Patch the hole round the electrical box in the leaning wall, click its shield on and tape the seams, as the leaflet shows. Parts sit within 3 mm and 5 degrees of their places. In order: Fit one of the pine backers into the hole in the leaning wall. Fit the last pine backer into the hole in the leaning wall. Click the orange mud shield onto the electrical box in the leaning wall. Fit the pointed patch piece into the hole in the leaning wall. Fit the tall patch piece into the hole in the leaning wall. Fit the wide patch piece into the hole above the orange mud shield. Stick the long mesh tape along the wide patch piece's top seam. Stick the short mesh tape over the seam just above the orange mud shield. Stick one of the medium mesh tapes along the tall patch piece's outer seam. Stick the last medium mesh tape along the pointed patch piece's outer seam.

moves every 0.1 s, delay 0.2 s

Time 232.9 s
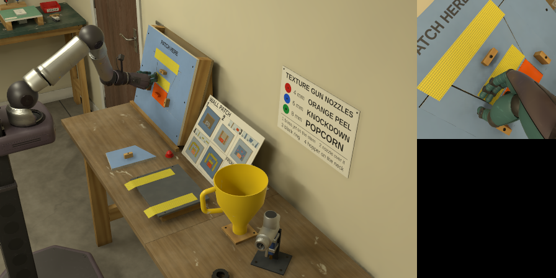C533 R431777831541522589588515456015t516532624i524561625m507563626r490540566l479539559e384697742

R497498499m500498499
hold
hold
R490497489501501503500
R481494477502504506500t499496500i500504500m500504500
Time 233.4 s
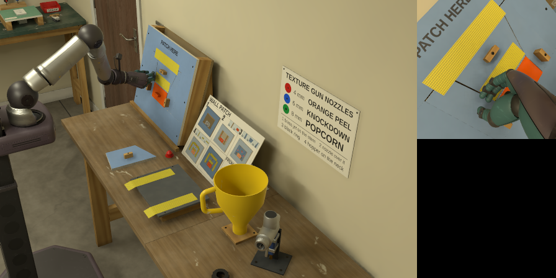C533 R430777831541521589589514456014t516532624i524561625m507562625r490540566l479539559e383696743

R474489460503508511500
R475484446504511516500
R484478434506514520500t500499500
R495473426507516522500
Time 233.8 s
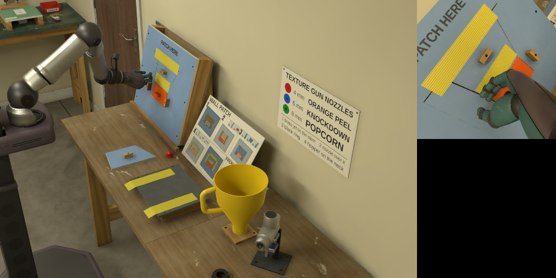C533 R424775822544523587583524451022t515529624i524565625m507565625r490540566l479539559e381689737

R507470421508517522500
R515469420508517521500
R519471419508516519500
R521474418508515517500
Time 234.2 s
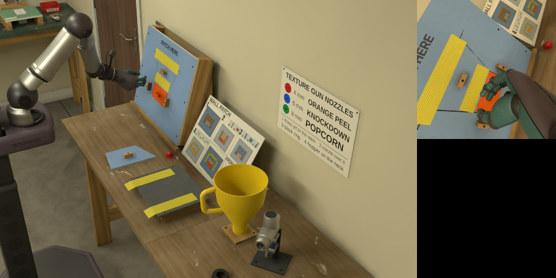C533 R424766797553528580565547440022t515528624i524565625m507566625r490540566l479539559e374673718

R521479417508514515500
R520484416508514514500
R519490415508513513500
R517495415508512512500
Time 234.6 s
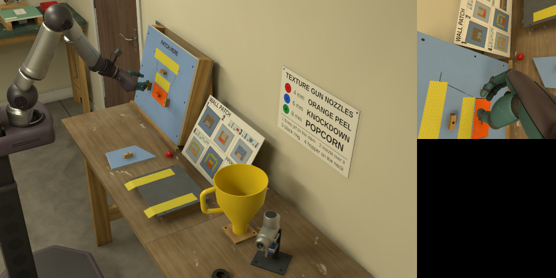C533 R431759774559531574547561436022t515528624i524565625m507566625r490540566l479539559e358661701

R515500414508512511500
R512504414508511511500
R510508413508511510500
R508512414508511510500
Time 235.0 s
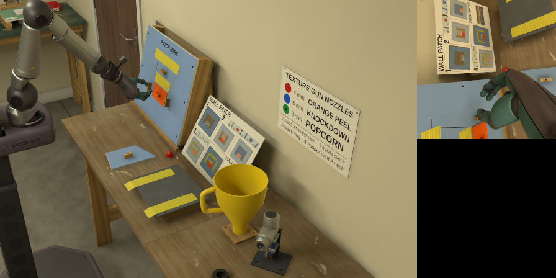C533 R437758746565533568529572437022t515528624i524565625m507566625r490540566l479539559e346656694

R506517414508511509500
R504521415508510509500
R502525416508510508500
R500527416508510508500
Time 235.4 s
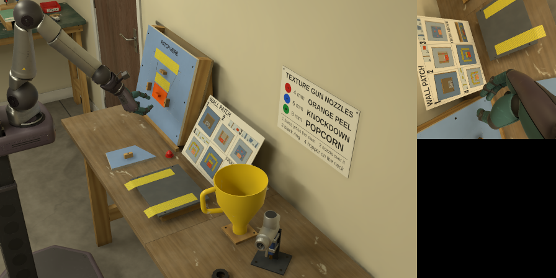C533 R440762719569535563513580442022t515528624i524565625m507566625r490540566l479539559e344657685

R498530418508510507500
R497532419508510507500
R495535420509510507500
R494537421509509507500
